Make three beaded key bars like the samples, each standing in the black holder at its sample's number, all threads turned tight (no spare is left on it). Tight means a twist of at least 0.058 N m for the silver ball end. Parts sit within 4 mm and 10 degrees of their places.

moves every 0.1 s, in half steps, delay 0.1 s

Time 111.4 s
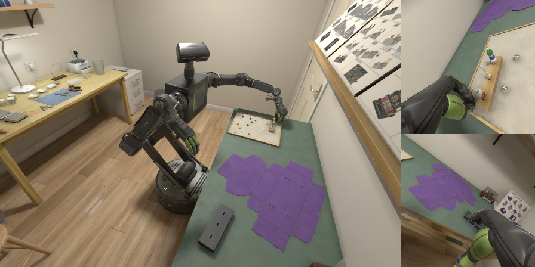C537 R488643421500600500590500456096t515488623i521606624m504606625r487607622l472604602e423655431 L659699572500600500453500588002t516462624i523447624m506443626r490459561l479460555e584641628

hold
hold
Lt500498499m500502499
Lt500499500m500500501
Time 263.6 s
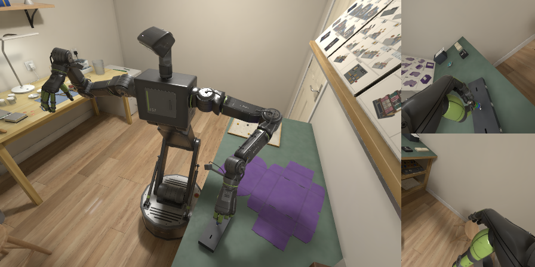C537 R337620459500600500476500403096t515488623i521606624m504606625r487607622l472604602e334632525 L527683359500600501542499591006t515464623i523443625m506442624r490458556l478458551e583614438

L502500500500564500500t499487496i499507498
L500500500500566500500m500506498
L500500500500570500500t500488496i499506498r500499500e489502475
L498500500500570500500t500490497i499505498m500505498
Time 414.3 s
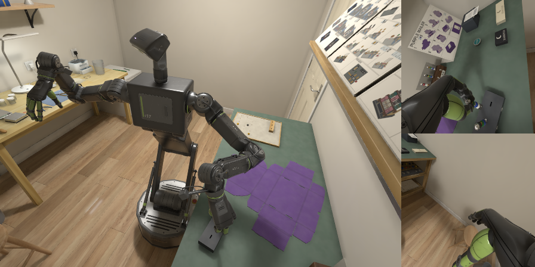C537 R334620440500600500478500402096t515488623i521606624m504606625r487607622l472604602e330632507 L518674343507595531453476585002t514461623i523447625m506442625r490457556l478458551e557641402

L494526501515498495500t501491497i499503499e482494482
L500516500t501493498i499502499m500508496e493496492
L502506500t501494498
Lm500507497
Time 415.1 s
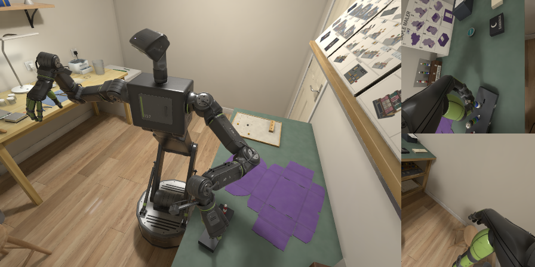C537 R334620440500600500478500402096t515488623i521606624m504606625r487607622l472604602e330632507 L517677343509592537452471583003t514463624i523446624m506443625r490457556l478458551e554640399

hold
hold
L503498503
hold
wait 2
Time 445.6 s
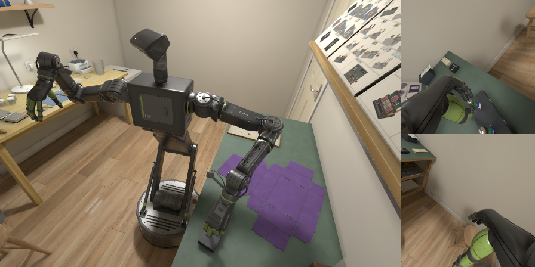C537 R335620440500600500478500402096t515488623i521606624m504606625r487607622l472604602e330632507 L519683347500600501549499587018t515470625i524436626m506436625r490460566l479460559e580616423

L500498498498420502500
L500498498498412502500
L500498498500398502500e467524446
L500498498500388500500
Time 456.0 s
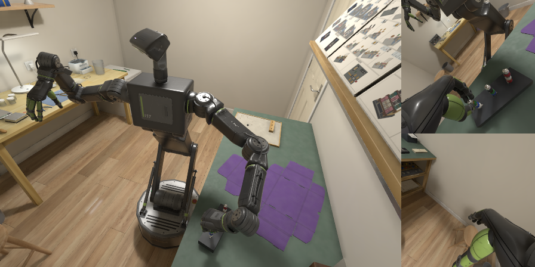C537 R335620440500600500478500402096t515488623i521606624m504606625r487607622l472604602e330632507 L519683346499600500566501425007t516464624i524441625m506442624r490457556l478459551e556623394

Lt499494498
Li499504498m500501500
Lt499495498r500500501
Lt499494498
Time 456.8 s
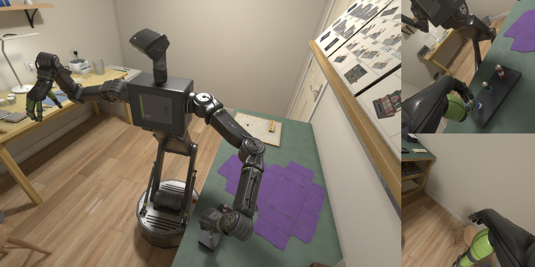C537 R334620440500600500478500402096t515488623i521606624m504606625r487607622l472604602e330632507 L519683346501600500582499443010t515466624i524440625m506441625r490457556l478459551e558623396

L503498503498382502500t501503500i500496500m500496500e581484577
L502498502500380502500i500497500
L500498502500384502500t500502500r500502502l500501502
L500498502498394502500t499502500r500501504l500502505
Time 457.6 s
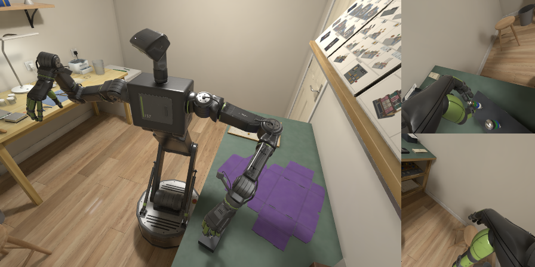C537 R335620440500600500478500402096t515488623i521606624m504606625r487607622l472604602e330632507 L519683346501600500574499567017t515469624i524437625m506437625r490460563l478460556e579616421

Ll500500502
Ll500500502
hold
Lt500496500i500504500m500504500l501501502
hold
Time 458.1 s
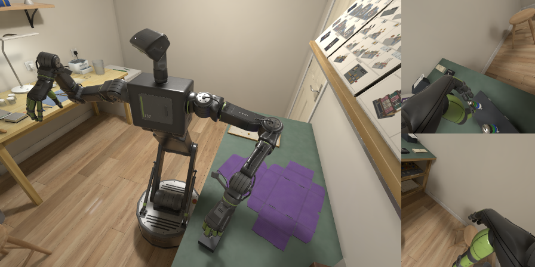C537 R335620440500600500478500402096t515488623i521606624m504606625r487607622l472604602e330632507 L519683346500600500571500571017t515469624i524437625m506437625r490460566l479460559e579616422

Lt500496500i500504500m500504500
Lt500496500i500504500m500505500
Lt499500500i499500500m500501500
Lt501484494i498506497m499507496r500499498l500499498
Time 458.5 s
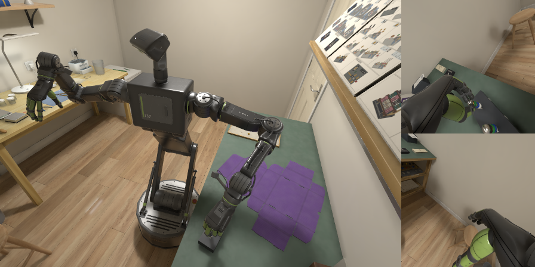C537 R335620440500600500478500402096t515488623i521606624m504606625r487607622l472604602e330632507 L519683346500600500571500571009t515466625i524442625m506441626r490460566l479461560e579616422

Lt504470486i497513495m499513493r500500497l500500497
Lt505466482i497516493m499516491
Lt505467482i497518492m499516491r500500497l501500497
Lt504468483i497519491m500516491r500500497
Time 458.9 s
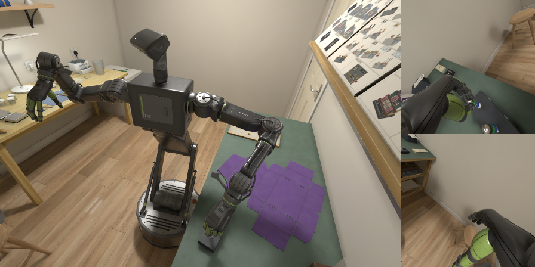C537 R335620440500600500478500402096t515488623i521606624m504606625r487607622l472604602e330632507 L519683346500600500571500571004t516461623i523441625m505443624r491460563l479461557e579616422

L500498500500506500500i497520491m502513493r500500497l501499498
L500496500500530500500t502471485i496521491r500500497l500500498
L500498502502556500500t498477489i496519493m499504499l500500498
L500498502502572500500t496479490i499518493m499501500r499499497l500500498
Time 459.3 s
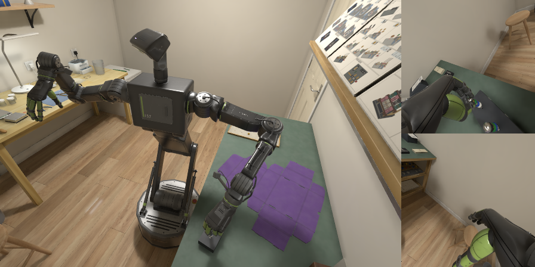C537 R335620440500600500478500402096t515488623i521606624m504606625r487607622l472604602e330632507 L520683346500600500580500560001t520460622i520437626m506450621r491460559l479460554e578617420

L498496502500584500500t496478490i501522492m500498502l500499498e472514453
L498496502500592500500t496481492i498522491m501497502
L497496503500596500500t497484493i496520492r500499499l500499499
L497498505500596498500t497485494i496514495m501497502l500499499
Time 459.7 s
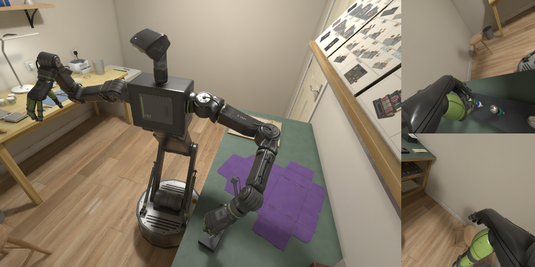C537 R335620440500600500478500402096t515488623i521606624m504606625r487607622l472604602e330632507 L520683345500600500600500493000t516459623i526440626m505450621r490459557l479459552e571621409

L499498506500596498500t497487495m501495503r500498499
L499498506502596498500t497488495i497513495m501493503e432508436
L499498506502596498500t501490496i497512495m501491504
L499496504500578498500t501491497i497512496m501490505
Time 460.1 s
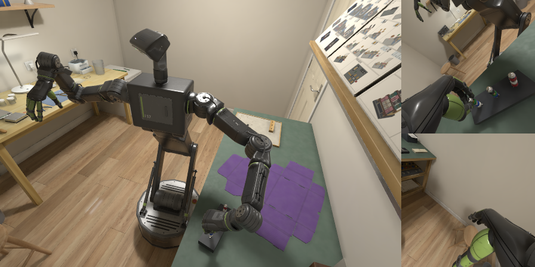C537 R335620440500600500478500402096t515488623i521606624m504606625r487607622l472604602e330632507 L519683346499600500572501430000t512459622i525439626m506450621r490457556l478459551e557623395

L501498504501542496500t502490496i496516493m501492504
Lt503487495i496518493m501493504
hold
Lt503486494i496518493m500494503
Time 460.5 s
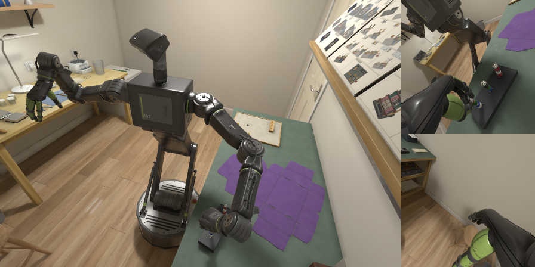C537 R335620440500600500478500402096t515488623i521606624m504606625r487607622l472604602e330632507 L519683346499600500558501418001t513460623i525439626m506449622r490457556l478459551e553623392

Lt504485494
Lt502492497i497510496m500497501
Lt500499500i499501500m500501500
Lt500502500i500498500m500499500
Lt500504500i500496500m500496500
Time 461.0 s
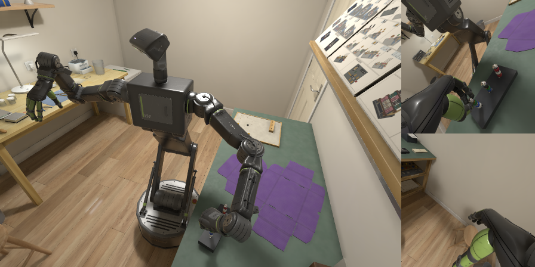C537 R334620440500600500478500402096t515488623i521606624m504606625r487607622l472604602e330632507 L519683346500600500558500419003t513461623i525438626m506449622r490457556l478459551e553623392

Lt500504500
Lm501496501
Li500501500m501497501
Li500501500m501497501
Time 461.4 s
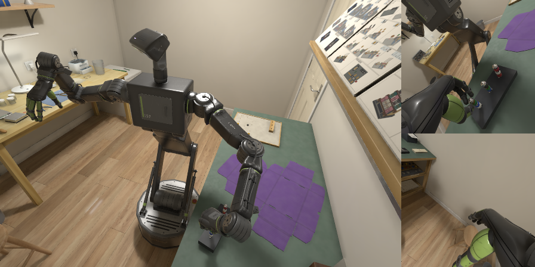C537 R334620440500600500478500402096t515488623i521606624m504606625r487607622l472604602e330632507 L519683346500600500558500419010t513465623i525435626m506445622r490457556l478459551e553623392

L503500503500480500500
L502500502498438500500e544494532
L502498502498406502500
L502498502498394502500
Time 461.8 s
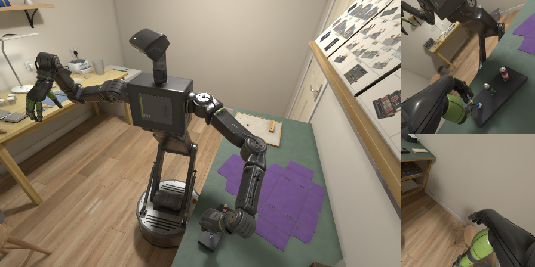C537 R335620440500600500479500402096t515488623i521606624m504606625r487607622l472604602e330632507 L519683346501600500589499455011t513465623i525436626m507443623r490457556l478459551e561622399

L502498502500390502500m499501500
L500496500500388502500
L498496500498394502500e555472574
L498496502498404502500m500498500r500501501l500501501
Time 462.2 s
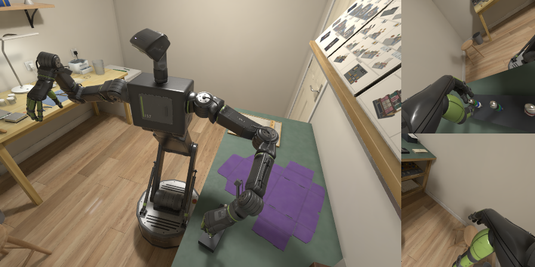C537 R335620440500600500478500402096t515488623i521606624m504606625r487607622l472604602e330632507 L520683346501600501595498530011t513466623i525436626m506444623r490457556l478459551e574619414

L498496502498414502500t501501501r500501502
L500498502498422502500m500497501l500500501
L500498500498430502500t501501500r500500502l501500502
L498498500498434502500
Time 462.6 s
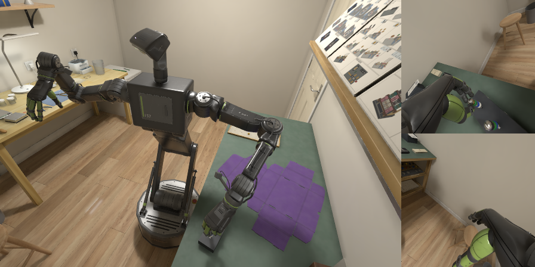C537 R335620440500600500478500402096t515488623i521606624m504606625r487607622l472604602e330632507 L519683346501600501565499576013t514467624i525436626m506441623r490458559l478459553e579615422

L498498500498444502500t501502500i499501499m501498501r500501504l500500502
L500496498498470502500i499501500m501497502r500501505l500501502
Lt501502501m500497501
Ll500500502
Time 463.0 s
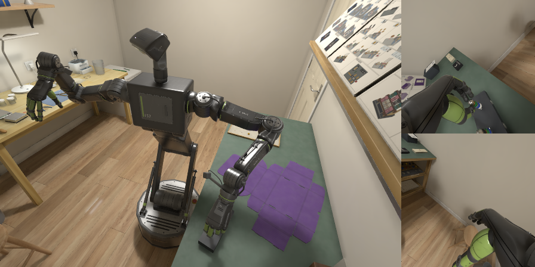C537 R335620440500600500478500402096t515488623i521606624m504606625r487607622l472604602e330632507 L519683346500600500550500587016t514468624i524436626m506438625r490460563l478460555e580615423

Lm500499500r500500502l500500502
Lr500500502
Ll500500502
L498498502
hold
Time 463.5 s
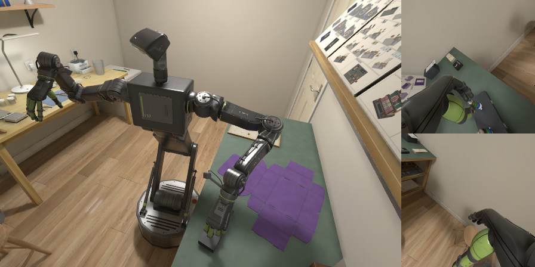C537 R335620440500600500478500402096t515488623i521606624m504606625r487607622l472604602e330632507 L519683346500600500550500587017t515469624i524437626m506437625r490459565l478460558e580615423

Ll501500501
L500500500
hold
Lt500495500i500506499m500504500l500501501
hold
Lt500495500i500506500m500504500
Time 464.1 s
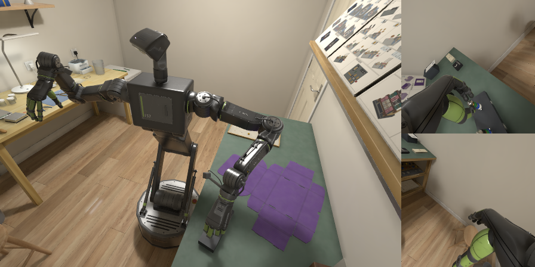C537 R335620440500600500478500402096t515488623i521606624m504606625r487607622l472604602e330632507 L519683346500600500550500587011t515466625i524441625m506440625r490460566l479461560e580615423

Lt500499500i499499500m499500500
Lt502486495i498505498m499506497r500500499l500500499
Lt504472488i497512495m499513494r500500497l501500497
Lt504468484i497516493m500516492
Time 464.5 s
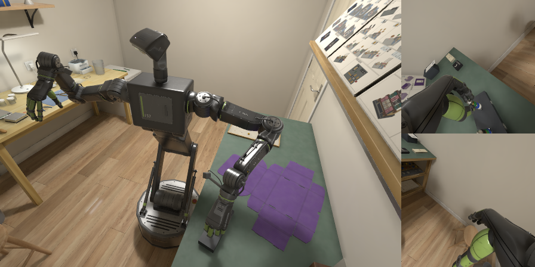C537 R335620440500600500478500402096t515488623i521606624m504606625r487607622l472604602e330632507 L519683346500600500550500587007t515463624i523442625m506441625r490460565l479461559e580615423

Lt504470485r500500497l501499497
Lt503471486m499517492r500500497l501500497
L500498500500516500500t503471486i498513494m498516492l500500498
L500498500500534500500t502474488i498512495m498515493r500500497l500500498
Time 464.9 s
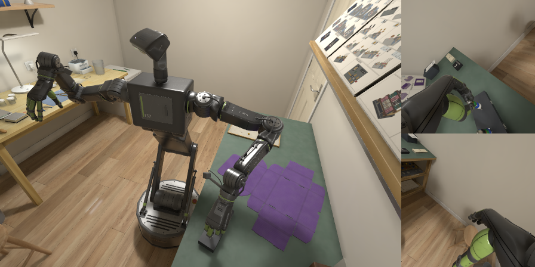C537 R335620440500600500478500402096t515488623i521606624m504606625r487607622l472604602e330632507 L519683346500600500551500586005t515462624i523444624m507441625r490460561l479461555e580615423

L500498500500544500500t501482493i499507497m498511495l500500498
L500498500500546500500t500484494i499506498m498510496r500499497l500499498
L502498500500546500500t499485494m499509496l500499498
L500498500500546500500m500508496
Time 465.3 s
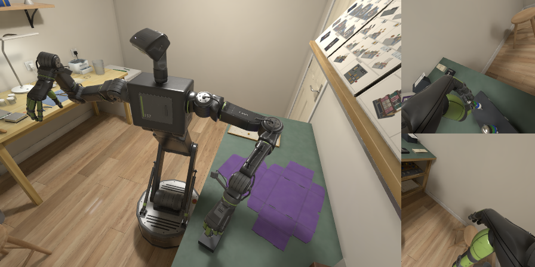C537 R335620440500600500478500402096t515488623i521606624m504606625r487607622l472604602e330632507 L519683346500600500575500566005t517462624i524443625m505442625r491459558l479460553e579616421

L500498502500546500500t497486495r499499499l500499499
L500498502500546500500t496485494i498508497e487502475
L500498502500546500500t496482493i498510496m500508496r499499499l500499499
L500498500500546500500r500499499
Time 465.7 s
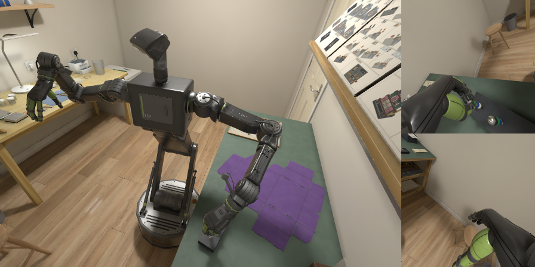C537 R335620440500600500478500402096t515488623i521606624m504606625r487607622l472604602e330632507 L519683346500600500593500538004t518462624i524443625m505443624r490458557l478459551e576617416

L500498502500546500500t496480492i498511496m500509496
L500498500500546500500t496479491m501511495
L500498500500546498500t496477489i497510496m501513494r500499500
L500498502500546498500t495478490m500512494
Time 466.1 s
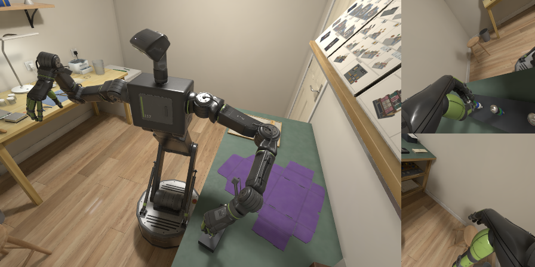C537 R335620440500600500478500402096t515488623i521606624m504606625r487607622l472604602e329632507 L519683346499600500600501505003t519461623i524445624m506442625r490458556l478458551e572620410

L500498502500544500500t494479490i498509496
L502498500500544500500t493480491i499507497m500512494
L500498500500546498500i499504498m501513493
L500498500500546498500t492482492i499503499
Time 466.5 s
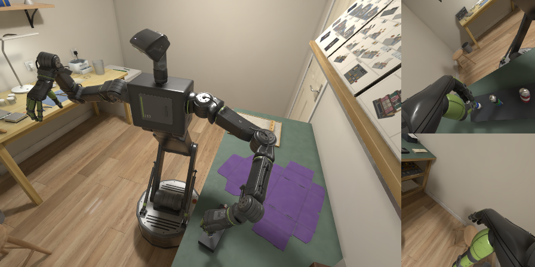C537 R335620440500600500478500402096t515488623i521606624m504606625r487607622l472604602e330632507 L519683346500600500595500468000t519459623i522450622m507440625r490457556l478458551e566622403

L500498498500544500500t491485493i499502499
L500498498500544500500
L499498496498544498500t501482492i499504498m498512495
L497498493498544498500i500504499m498511496e466492470
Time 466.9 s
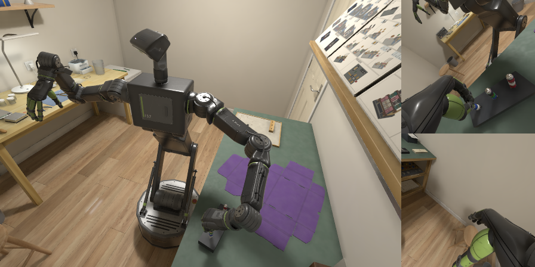C537 R335620440500600499479500402096t515488623i521606624m504606625r487607622l472604602e329632507 L520683347500600501579501439000t516457622i522449623m507443624r490457556l478458551e560623397

L497498493498544500500t502483493
L497498493498542500500t500486494
L497500493500528500500t499489495m500507496
Lt498492497i498507498m500506498
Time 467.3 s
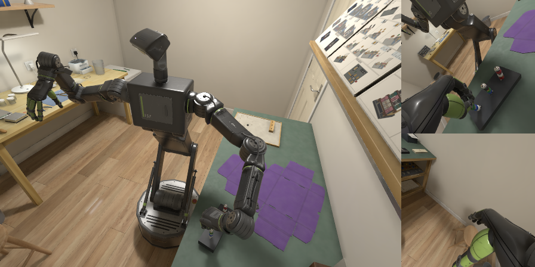C537 R335620440500600499478500402096t515488623i521606624m504606625r487607622l472604602e330632507 L520683347500600500559501420000t519454621i524445624m506445624r490457556l478458551e554622392

Lt498495498i498505498m500504498
Lt497497499i499505499m500503499
Lt497498499
Lt497502500i499502499m500500499r500501501l500501501
Lt496510502i500496500m500494501r500502504l501501503
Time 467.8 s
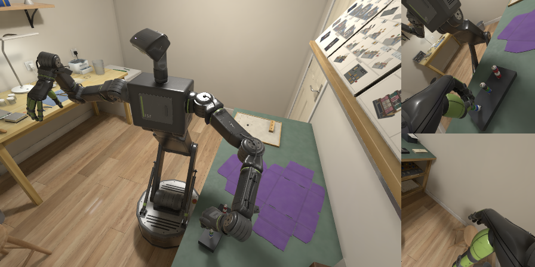C537 R335620440500600499478500402096t515488623i521606624m504606625r487607622l472604602e330632507 L520683347499600501558501418000t519454622i524444625m506445624r490457556l478459551e553622392

Lt496517503i501491500m500490501r500502508l501502507
Lt495519503i500492500m500491501r500501505l500501505
Lt493521503
Lt491516502r500500502l500500502
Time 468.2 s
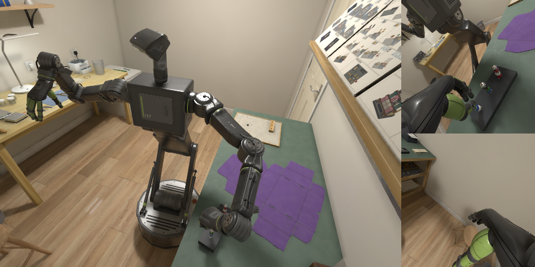C537 R335620440500600500478500402096t515488623i521606624m504606625r487607622l472604602e330632507 L519683346499600501558501418017t518468624i524436625m506436625r490459563l478460557e553622392

L502500500t498504500i500499500
Lt501497500r500500502
Lr500500502l501500501
L503496503
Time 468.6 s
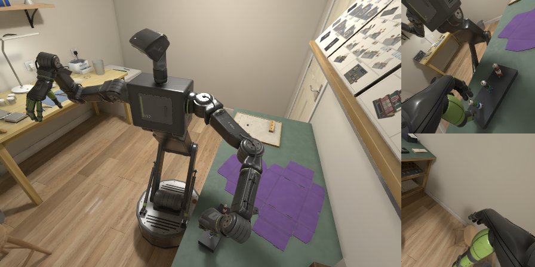C537 R334620440500600500478500402096t515488623i521606624m504606625r487607622l472604602e330632507 L519683346500600500558501418024t514474624i524435625m506435625r490459565l478461559e553622392

L502482502
L502464502
L495454511
L490452526
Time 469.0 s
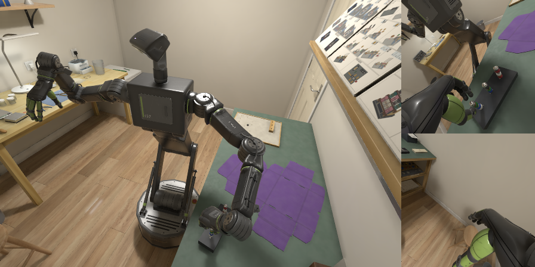C537 R335620440500600500478500402096t515488623i521606624m504606625r487607622l472604602e330632507 L519677347500600500558500419022t515472624i524435625m506435625r490459566l479461559e555620393

L482450543
L476450554
L476456554500500500500
L479464547
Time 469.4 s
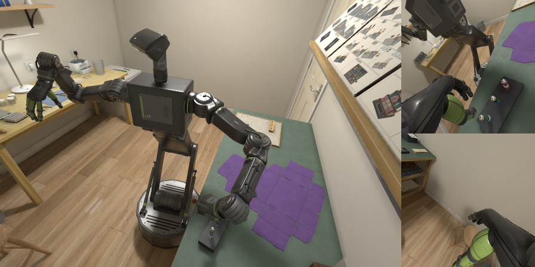C537 R335620440500600500478500402096t515488623i521606624m504606625r487607622l472604602e330632507 L514667357500600500558500418022t515472624i524435625m506435625r490459566l479461559e562617398

L484474533500500500500
L491482523
L495490511
hold
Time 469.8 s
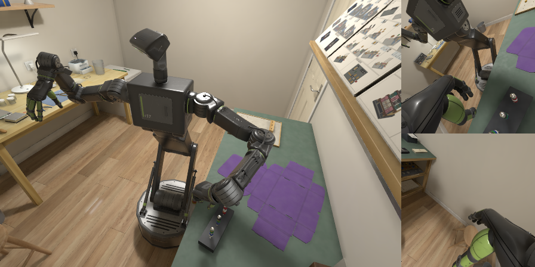C537 R335620440500600500478500402096t515488623i521606624m504606625r487607622l472604602e330632507 L512663362500600500558500418022t515472624i524435625m506435625r490459566l479461559e564616400

hold
hold
hold
hold
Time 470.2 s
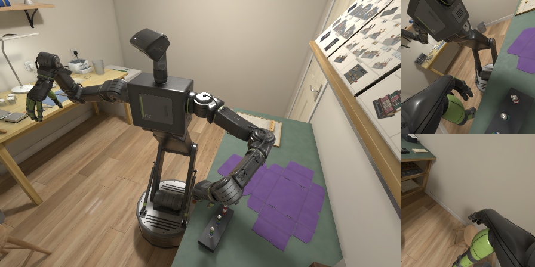C537 R335620440500600500478500402096t515488623i521606624m504606625r487607622l472604602e330632507 L511663362500600500558500418022t515472624i524435625m506435625r490459566l479461559e564616400

hold
hold
hold
hold
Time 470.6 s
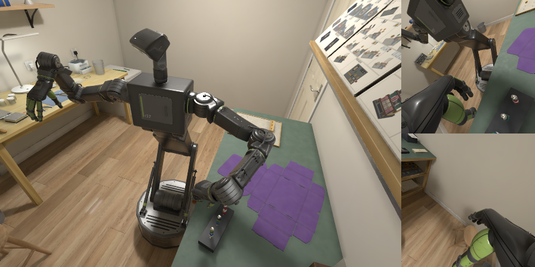C537 R335620440500600500478500402096t515488623i521606624m504606625r487607622l472604602e330632507 L512663362500600500558500418022t515472624i524435625m506435625r490459566l479461559e564616400

done
